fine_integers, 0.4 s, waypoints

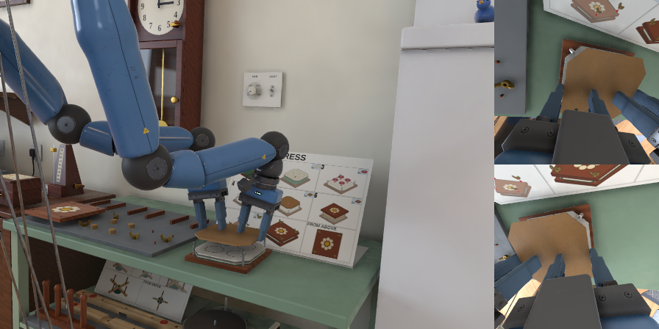R 454 -349 817, -2 20 -98, 8 -98 -20, 48. L 445 -236 816, 2 -20 -98, 8 -98 20, 48. Base. Camera -422 -801 1105, 87 47 -12, 48 -88 5
45434,-34912,81706,-29374,-1201,109,4772,44475,-23627,81616,29392,1195,103,4773,0,0,0

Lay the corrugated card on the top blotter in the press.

45350,-34649,79464,-29285,-1224,151,4650,44392,-23783,79641,29273,1312,173,4652,2,-11,-5
